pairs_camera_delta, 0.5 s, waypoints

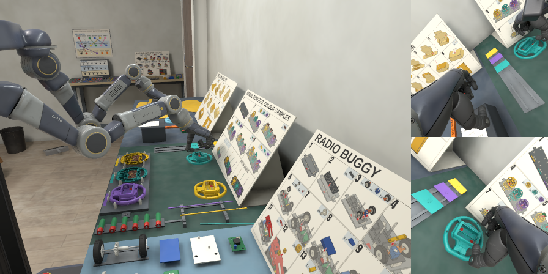R -21 58 1116, 3 94 35, 93 -16 33, 28, tips 16 17 107, 16 76 107, 6 44 74, -10 40 66, -22 39 60. L -192 -87 1276, 2 94 34, -99 7 -15, 24, tips 16 -20 106, 16 -74 107, 6 -44 74, -10 -40 66, -22 -39 60. Base. Camera 473, -2 -94 -34

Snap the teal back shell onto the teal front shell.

R: position x=+0 y=+30 z=+11 grip=+1 thumb thumb_x=+0 thumb_y=+0 thumb_z=+0 index index_x=+0 index_y=+0 index_z=+0 middle middle_x=+0 middle_y=+0 middle_z=+0 ring ring_x=+0 ring_y=+0 ring_z=+0 little little_x=+0 little_y=+0 little_z=+0 | L: position x=+0 y=+0 z=+0 thumb thumb_x=+0 thumb_y=+0 thumb_z=+0 index index_x=+0 index_y=+0 index_z=+0 middle middle_x=+0 middle_y=+0 middle_z=+0 ring ring_x=+0 ring_y=+0 ring_z=-1 little little_x=+0 little_y=+0 little_z=+0 | base forward=+0 left=+0 turn_left=+0.0
